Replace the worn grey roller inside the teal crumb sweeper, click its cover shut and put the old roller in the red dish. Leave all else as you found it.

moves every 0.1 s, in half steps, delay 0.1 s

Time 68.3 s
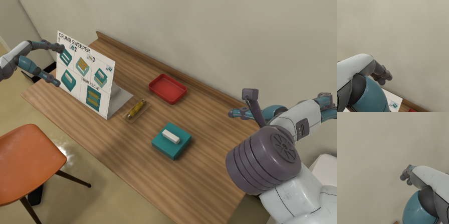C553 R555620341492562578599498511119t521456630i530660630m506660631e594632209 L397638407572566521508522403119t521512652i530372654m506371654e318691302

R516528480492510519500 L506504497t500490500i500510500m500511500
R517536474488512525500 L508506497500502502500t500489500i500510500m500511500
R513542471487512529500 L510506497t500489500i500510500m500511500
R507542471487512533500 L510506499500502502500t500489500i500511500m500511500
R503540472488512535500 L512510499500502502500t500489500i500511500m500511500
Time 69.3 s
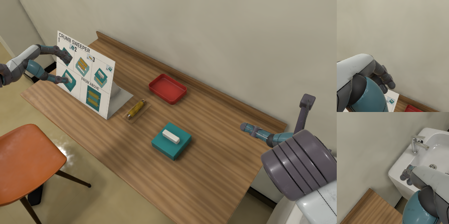C553 R558639328474567570586549485119t521456630i530660630m506660631e594630199 L403642406571569518504522403068t522486653i530398655m506398654e319692302

R490524477490516535500 L518516496500504504500t501481498i500513499m500506499
R490524479489516533500 L520518496498504504500t500498500i500501500m500501500
R488522479489516533500 L520518496498506504500
R486520479489516533500 L522518496500506504500i500495500
R484518482489516533500 L522520496501504506500
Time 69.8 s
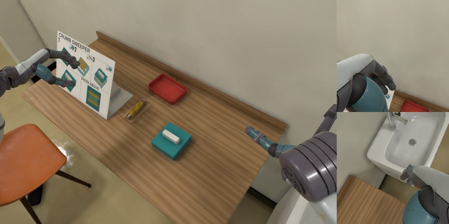C553 R555646322464564568564570468119t521456630i530660630m506660631e594630194 L408647404569571515498522402060t522481653i530401655m506401654e319692302

R482518482489516531500 L522520496501504506500
R482518482489518531500 L522520496498504504500
R482518484487518531500 L522520496498506504500
R482518484487518531500 L522518496500506504500
R480516486487518531500 L524520496500506504500
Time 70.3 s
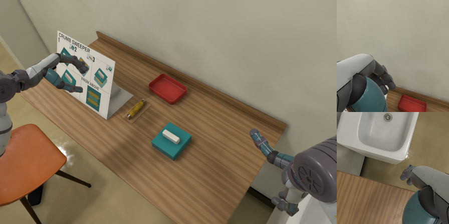C553 R550650317457559568535581452119t521456630i530660630m506660631e594630191 L413652403566574511493521403062t522484653i530401654m506401654e321693302

R480514486487518529500 L522520496498504504500
R481512488487518529500 L522518496498504504500
R481512490487518529500 L522518496500504504500
R481512490485520530500 L522520496500506504500
R481510490485520530500 L522520496501506506500
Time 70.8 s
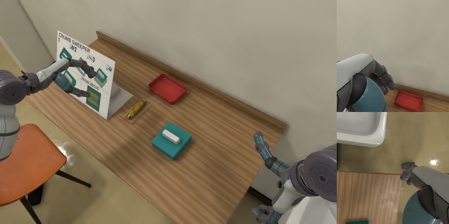C553 R544654314454555569503579439119t521456630i530660630m506660631e593630189 L419658402564577509488521403062t522484653i530401654m506401654e323694303

R481508492485520530500 L522518498501504506500
R481508494485520530500 L522518496498504504500
R483506496485520528500 L522520496498504504500
R483506496485520528500 L522520496500506504500
R483506496485520528500 L522520496500506504500
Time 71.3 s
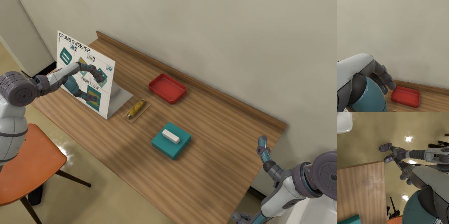C553 R540656312454554570473567431119t521456630i530660630m506660631e593631187 L424662401561579506483520403062t522484653i530401654m506401654e325694304

R484504498485520528500 L522520496500504504500
R486504499483520528500 L522518496500504504500
R486504501483520526500 L523520494498506504500
R486504501483520526500 L524520496499506506500
R486504503483520526500 L522520496501504506500
